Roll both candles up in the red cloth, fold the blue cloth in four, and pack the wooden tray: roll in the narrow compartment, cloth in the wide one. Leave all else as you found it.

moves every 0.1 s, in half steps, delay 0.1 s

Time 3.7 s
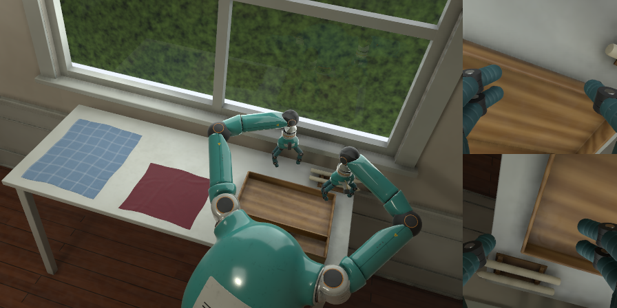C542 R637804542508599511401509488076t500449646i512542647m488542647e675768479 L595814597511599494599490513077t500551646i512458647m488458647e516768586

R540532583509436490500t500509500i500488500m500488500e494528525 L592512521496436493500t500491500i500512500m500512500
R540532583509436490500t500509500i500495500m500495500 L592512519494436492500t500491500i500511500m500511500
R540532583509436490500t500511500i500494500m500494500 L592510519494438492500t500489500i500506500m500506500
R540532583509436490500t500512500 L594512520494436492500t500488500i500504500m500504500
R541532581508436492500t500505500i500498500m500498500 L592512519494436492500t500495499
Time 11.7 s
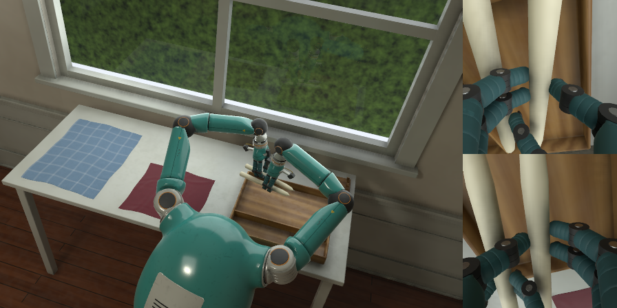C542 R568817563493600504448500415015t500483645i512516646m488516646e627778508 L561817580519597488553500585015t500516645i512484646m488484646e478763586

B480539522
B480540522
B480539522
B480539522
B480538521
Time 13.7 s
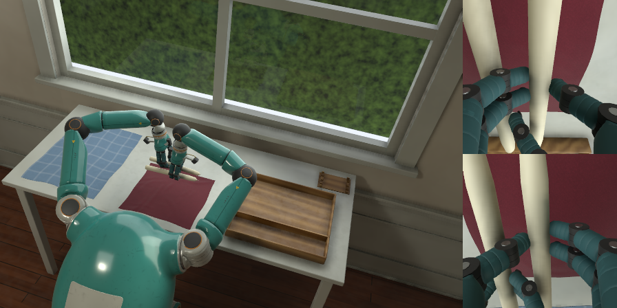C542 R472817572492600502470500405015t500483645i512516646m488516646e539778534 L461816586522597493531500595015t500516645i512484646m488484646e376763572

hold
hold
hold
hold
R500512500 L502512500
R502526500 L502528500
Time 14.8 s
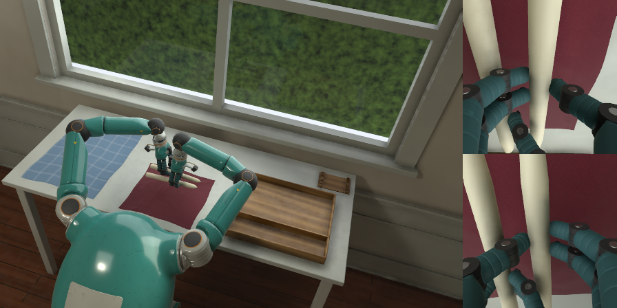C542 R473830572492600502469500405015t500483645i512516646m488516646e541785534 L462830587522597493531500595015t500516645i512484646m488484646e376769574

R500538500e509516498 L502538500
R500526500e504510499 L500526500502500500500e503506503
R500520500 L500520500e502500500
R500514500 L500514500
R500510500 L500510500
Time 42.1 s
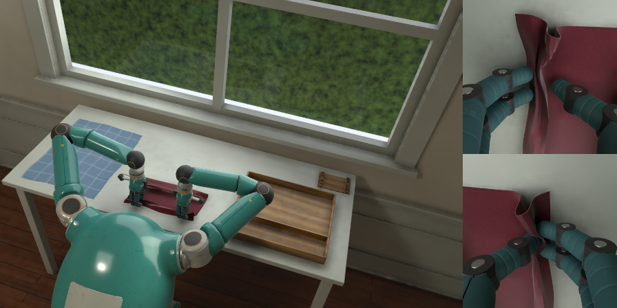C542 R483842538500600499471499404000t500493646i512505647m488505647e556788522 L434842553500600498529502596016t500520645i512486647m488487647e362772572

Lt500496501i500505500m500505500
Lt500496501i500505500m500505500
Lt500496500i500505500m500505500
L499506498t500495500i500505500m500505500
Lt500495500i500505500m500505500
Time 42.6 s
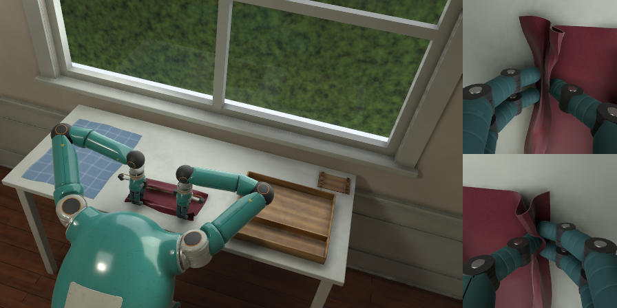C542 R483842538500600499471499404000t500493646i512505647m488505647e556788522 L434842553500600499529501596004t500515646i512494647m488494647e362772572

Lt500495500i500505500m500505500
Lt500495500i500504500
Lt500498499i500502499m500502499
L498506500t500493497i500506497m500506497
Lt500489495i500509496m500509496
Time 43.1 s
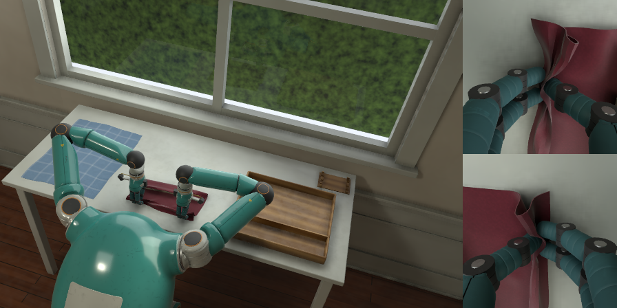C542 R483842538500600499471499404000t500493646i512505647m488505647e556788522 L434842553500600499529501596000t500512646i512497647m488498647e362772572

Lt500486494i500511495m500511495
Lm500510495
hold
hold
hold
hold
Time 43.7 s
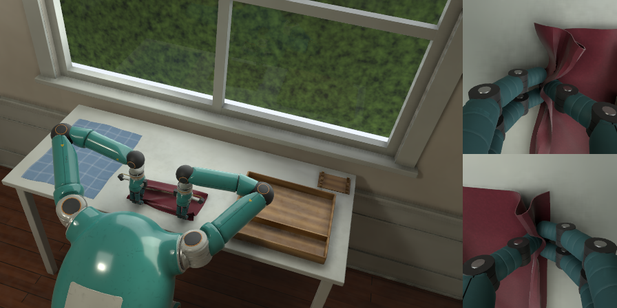C542 R483842538500600499471499404000t500493646i512505647m488505647e556788522 L434842553500600498529502596000t500512645i512498647m488499647e362772572

hold
hold
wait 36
R501498502 L500498502
R501488504 L501488504
R502472511 L504474509500500500500
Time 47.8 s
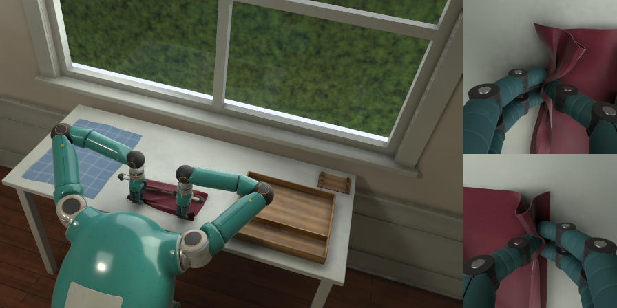C542 R483842538500600499471499404000t500493646i512505647m488505647e556788522 L434842553500600498529502596000t500511645i512498647m488499647e362772572

R502458517 L507462516502500499500
R506448528502500499500 L507452524
R508442539 L509448533
R512442548500498500500 L511450542500498502500
R515448559498498501500 L513456550498498501500
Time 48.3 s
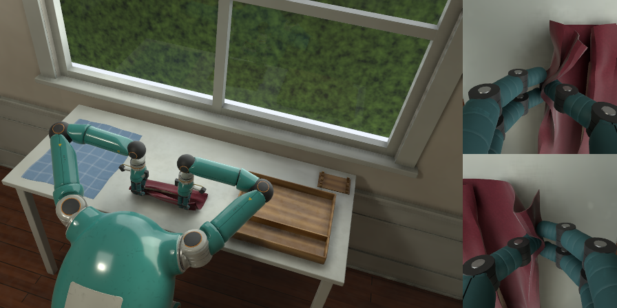C542 R485828545500600500472500404000t500494646i512505647m488505647e554782523 L436830560500600499529501596000t500511645i512498647m488499647e362768570

R517462568496500501500e485490511 L515468559496500501500
R520476574494500501500e480492516 L516480565493500503500
R521494577491498502500e479504520 L517496570491498504500e526504510
R520510574489498502500e479504520 L517508568491498504500
R519526570491498502500e477498519 L517520561491498502500
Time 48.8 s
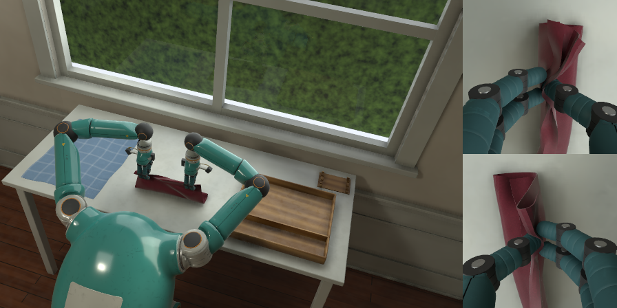C542 R489821562498600494473494404000t500494646i512505647m488505647e551781526 L440824574498600494527507596000t500511645i512498647m488499647e366769572

R515534561491498502500e479508520 L512530554489498502500
R513542550491500504500e481520522 L510534545489500502500
R511548542491500502500 L508538537491500504500
R509542533491500502500 L508534527493500503500
R505536522493500503500 L506530518493500503500
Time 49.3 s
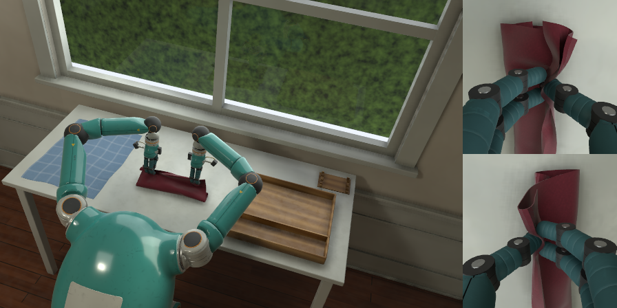C542 R494832578496598483474482405000t500494646i512505647m488505647e544786533 L444833589495598483526518595000t500511645i512498647m488499647e375775577

R503528515496500501500 L504522511496498501500
R502518511 L503514507
R501506504500500500500 L499506504498500500500
hold
L500500500
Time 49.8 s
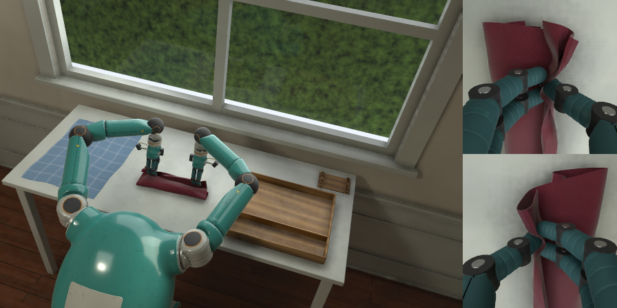C542 R494837581495598480474479406000t500494646i512505647m488505647e543789534 L444837591494598479525521594000t500511645i512498647m488499647e377778577

hold
hold
hold
hold
hold
hold
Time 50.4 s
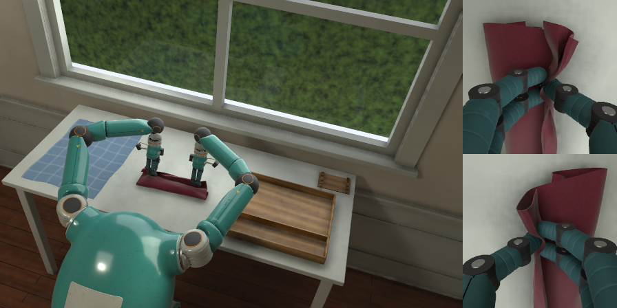C542 R494837581495598480474479406000t500494646i512505647m488505647e543789534 L444837591494598479526522594000t500511645i512498647m488499647e377778578

hold
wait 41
R501500502t500511494i500492496m500491495 L500500502t500489495i500508496m500508496
Rt500501498i500502499m500501498 L501500504t500497498i500497499m500497499
R501500506t500488499i500513500m500512499 L503500507t500508500i500485500m500484500
R502500509t500483500i500517500m500517500 L502500509t500513500i500480500m500479500
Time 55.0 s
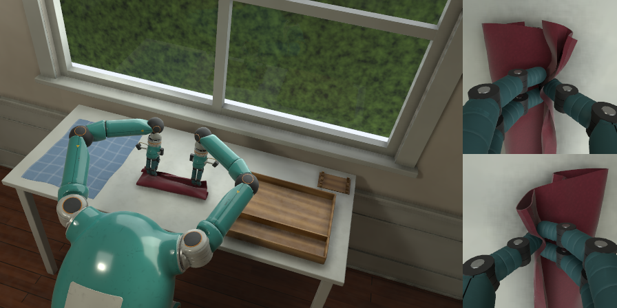C542 R494837581495598480474479406000t500493645i512506646m488506647e543789534 L444837591494598479526522594000t500511645i512497647m488498647e377778578

R504500511t500484501i500515501m500515501 L504500509t500513501i500483500m500482500
R503500513 L504500511t500507500m500490500
R505498515t500497500i500503500 L505498515i500496500
R506496520 L506494520
R505486522 L507486522
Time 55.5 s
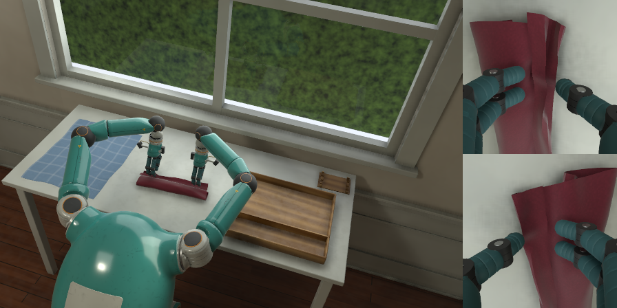C542 R495837584495598480474479406029t500476646i512523647m488523647e541789535 L445837594494598479526522594030t500524645i512477646m488477646e379778578

R505472522 L505474522
R503454515 L500456516
R496444509e481458502 L493444513e507488497
R481442502502502499500e480448497 L475440511504504499500e486472491
R466446494505506497500e482456496 L454448514505506497500
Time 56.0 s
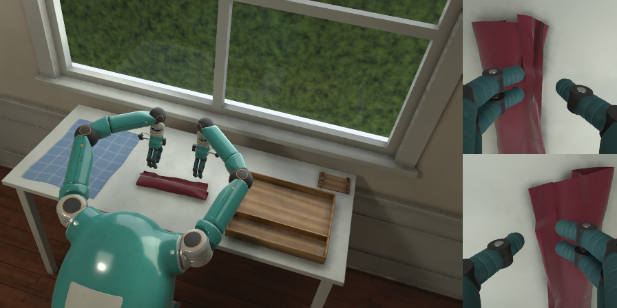C542 R496826589494598480474479406030t500476645i512523647m488523647e535781537 L445826600494598480526521594030t500524645i512477646m488477646e381774577

R449458488507508497500e482468500 L430458519507508497500
R438470486509510498500 L413470523509510498500
R432474484509510496500 L404474525509510496500
R430476482509510496500 L402476525509510496500
R428476481509510498500 L400478524509510498500
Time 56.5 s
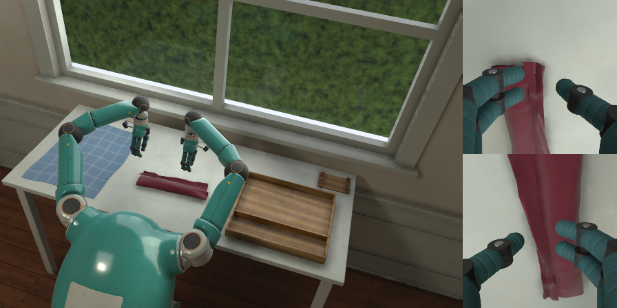C542 R483817586496599487467486407030t500476645i512523647m488523647e530775537 L427817605496599487533514593030t500524645i512477646m488477646e366771573

R430478484509512498500 L400478524509510498500
R430476484509512498500e460472505 L402478525509510498500e437496469
R430476484509510496500 L404478525509512498500e440498466
R436478483507510496500 L411480523509510496500e446500467
R443482487507508497500 L422482519509508498500
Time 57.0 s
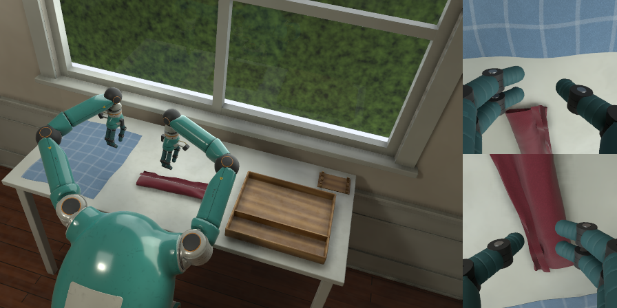C542 R464811582499600496457496410030t500476645i512523647m488523647e521769539 L400811612498600495543505590030t500524645i512477646m488477646e348771566

R459486491504506499500 L443486516506506499500
R475492494504504501500 L463492510504504499500
R488496497502502500500 L483496504
hold
L500500500
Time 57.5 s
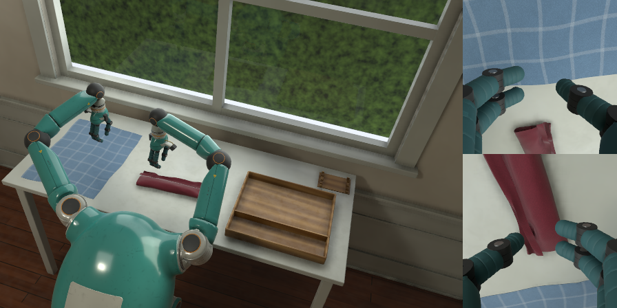C542 R454808580500600500452500412030t500476645i512523647m488523647e514766539 L387808616500600500547499588030t500524645i512477646m488477646e341772561

hold
hold
B502503502
B505509505
B509515509
B513521513
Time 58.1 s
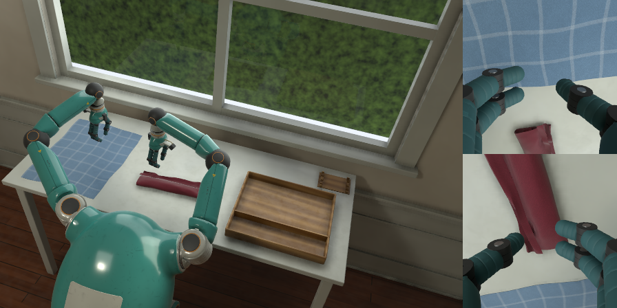C542 R452807581500600500453500412030t500476645i512523647m488523647e512766541 L385807617500600501547499588030t500524645i512477646m488477646e339772562

B516527517
B518531519
B519533520
B520535521
B520536522
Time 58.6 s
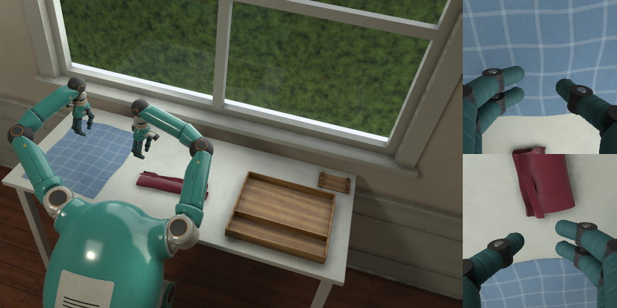C542 R430808596500600500459500409030t500476645i512523647m488523647e490766562 L360808627500600501540499591030t500524645i512477646m488477646e316772569

B520535522
B519533521
B518530519
B516526516
B513522513
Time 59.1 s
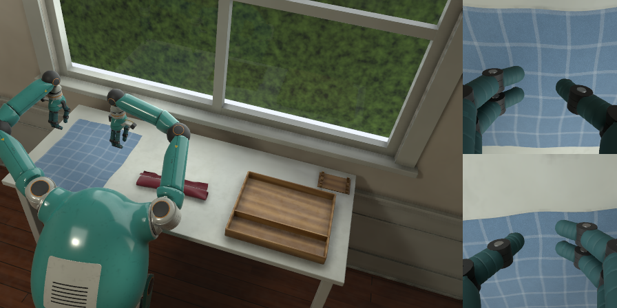C542 R406808609500600500466500406030t500476645i512523647m488523647e472766577 L335808635500600501534499594030t500524645i512477646m488477646e297772573

B509516510
B505509506
B502504502
hold
hold
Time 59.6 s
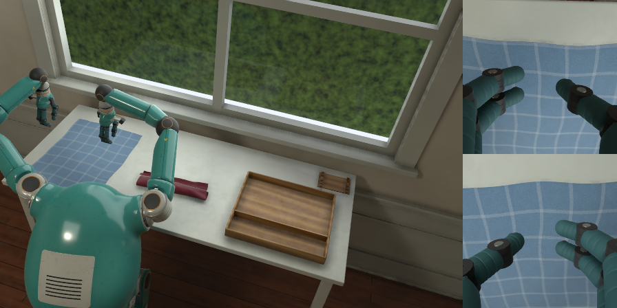C542 R395808614500600500469500405030t500476645i512523647m488523647e462766585 L323808638500600501531499595030t500524645i512477646m488477646e288772575

hold
R500502500t500499500i500501500m500501500 L500502500t500501500i500498500m500498500
R502514499t500495500i500505500m500505500 L500514498t500505500i500495500m500495500
R503530497 L500530498
R505554495 L501556496498500500500
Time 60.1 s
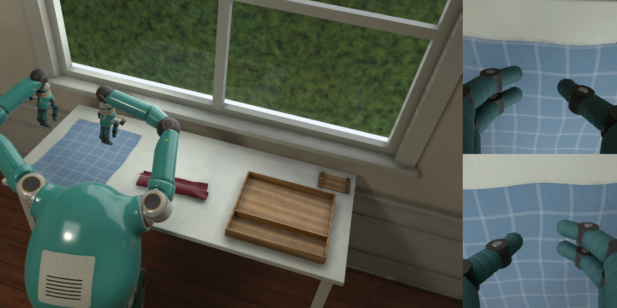C542 R396811614500600500469500405037t500472645i512526647m488526647e463767585 L323811637500600501531499595037t500528645i512474647m488473646e287773575

R510578494 L501578494498500501500
R512592493498498501500e528540513 L504592493498498501500
R510596492 L506596493
R508586492 L502586492498500500500
R508570494 L501570494
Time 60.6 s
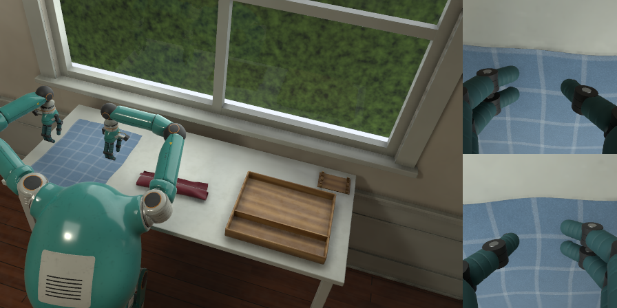C542 R398834612500600499470499405039t500471645i512528647m488528647e469778589 L324834635499600498530502595040t500529645i512472647m488472646e283780574

R505548497 L501548496
R502532499 L500532498
R500518500 L500518500
R500510500 L500512500
R498504500
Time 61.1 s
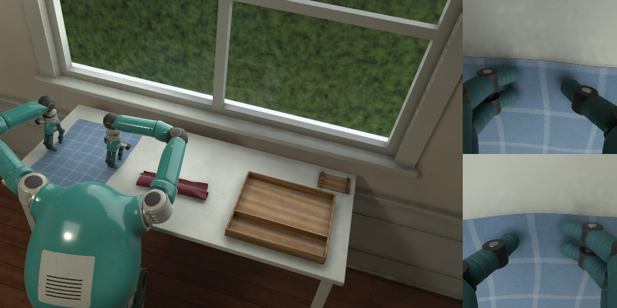C542 R399842611500600499470499405039t500471645i512528647m488528647e471783589 L324842635500600498530502595040t500529645i512472647m488472646e282782574

hold
Ri500501500
Lt500501501
Rt500504500i500496500m500495500 Lt500497501i500504500m500504500
R500504500t500505500 Lt500496500i500505500m500505500
Ri500496500m500495500 L500506500t500495500
R500506500t500505500i500496500m500495500 L500506500498500501500t500495500i500505500m500505500
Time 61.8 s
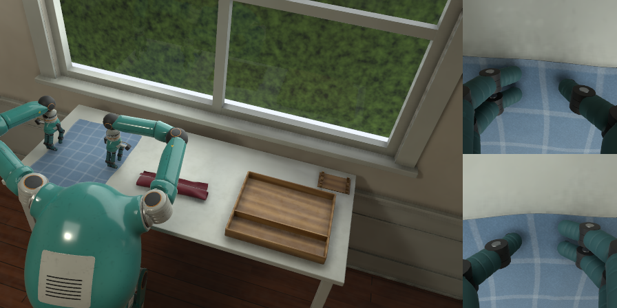C542 R399842611499600499470499405033t500474645i512525646m488524647e470783590 L324842635500600499530501595034t500527645i512475646m488476646e282782573

Ri500496500m500495500 L498506500i500505500m500505500
Rt500504500i500496500m500495500 L498508500t500496500m500505500
Rt500504500i500496500m500495500 Lt500496500i500505500m500505500
Rt500504500i500496500m500495500 Lt500496500i500505500m500505500
Rt500504501i500496501m500495500 Lt500496500m500505500
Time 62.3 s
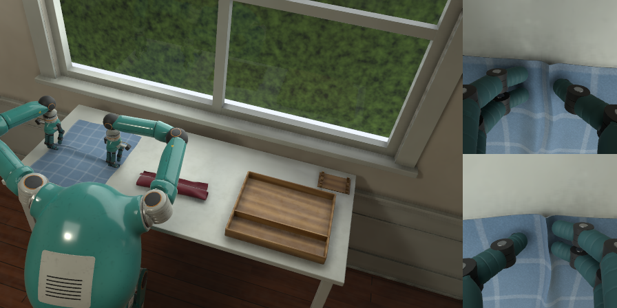C542 R399842611499600499470499405021t500480645i512519646m488518647e470783590 L324842635500600499530501595022t500521645i512481646m488483646e282782574

Rt500504501i500496501m500495500 L498506500t500496500i500505500m500505500
R502508500t500505500i500496500m500495500 Lt500496500m500505500
R502508500t500506500i500495500m500494500 Lt500496500i500504500m500505500
R500506500t500505500i500495500m500495500 Lt500497501i500504500m500505500
R500506500t500505500i500495500m500494500 Lt500497501i500504500m500505500
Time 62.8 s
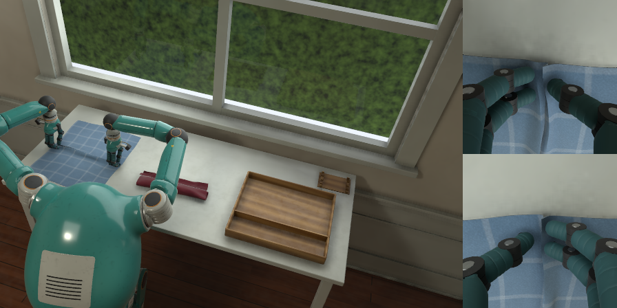C542 R399842611499600500470499405008t500486646i512513647m488511647e471783590 L324842635499600498530502595010t500515645i512487646m488490647e283782574

Rt500505500i500495500m500494500 L498508500t500496500i500504500m500505500
Rt500505500i500495500m500494500 Lt500495500i500504500m500505500
Rt500503500i500495500m500493499 Li500504500m500505500
Rt500500499i500494500m500493499 L500506500t500501500i500504500m500505500
Ri500493499m500498499 Lt500501500i500505500m500505500
Ri500493499 Li500505500
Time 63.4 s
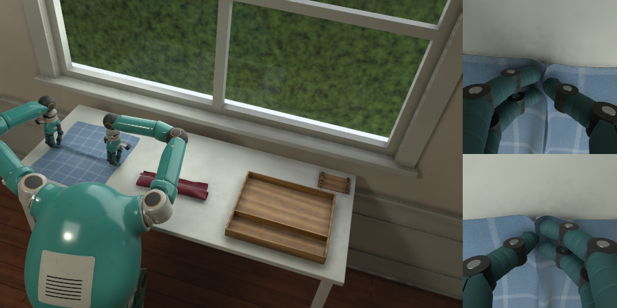C542 R399842611499600499470499405001t500489646i512508648m488505648e470783590 L324842635499600498530502595001t500512646i512493646m488496647e283782574

Rt500505498i500497498m500495498 L500508502i500505500
R501506502t500510497i500494497m500491497 Li500503500m500502499
Rt500514494i500491495m500488495 L500508502t500494498i500503499m500506498
Rt500514494 L500506502t500489496i500506497m500509496
R501508502 Lt500486494i500508495m500511494
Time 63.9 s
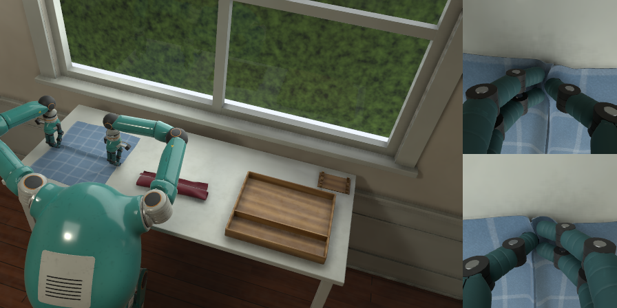C542 R399842611499600499470499405000t500490645i512505647m488503647e470783590 L324842635499600498530502595000t500513646i512497647m488499647e283782574

Li500508496m500510495
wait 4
R502500500 L498498500
R501490502 L500488500500498500500
R499470504500500498500 L501470502502498499500
R499452506502500499500 L503452503504500499500
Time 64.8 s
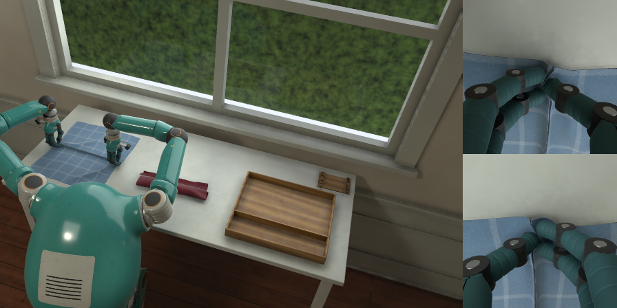C542 R399840611499600499470499405000t500491645i512505647m488503647e470782589 L325840635500600498530502595000t500512645i512497646m488499647e283781574

R501434513505500497500 L506436508506500499500
R503424521507500497500 L509424516507500497500
R504416526509500498500e487452487 L509416525507500497500
R507412530509500496500e485450484 L508412528509498498500t500488495
R510412535511500496500e483452484 L509412533511498498500
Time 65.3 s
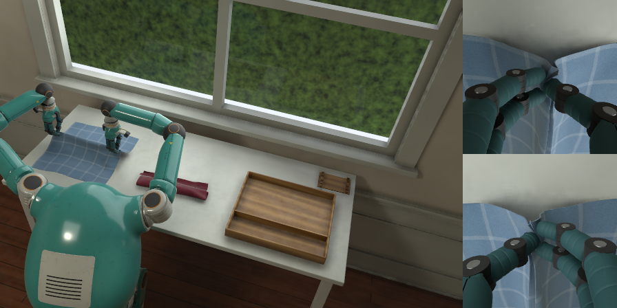C542 R399821617502600505470505405000t500491645i512505647m488502647e467771586 L326821639501600504530495595000t500512645i512497646m488499647e286776575

R511416540511498496500 L512416538511500496500
R515420549513498499500 L516422547511500496500
R516424555515498499500 L517426553511500498500
R519430562515500499500 L517430559513500499500e554468531
R518434564515500499500 L519434562513498499500
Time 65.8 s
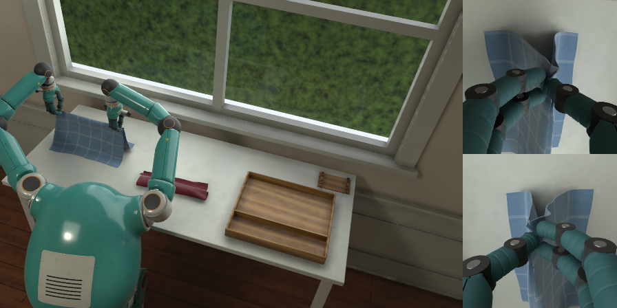C542 R403801628503599514471515405000t500491645i512505647m488502647e463763583 L330801650504599513529486595000t500512645i512497646m488499647e294771581

R517440559516498500500 L518440557513498499500
R517446553515498499500 L515448551513500499500
R511460540510500500500 L510460537511500498500
R507474524508500500500 L507476524
R503488513 L503488513
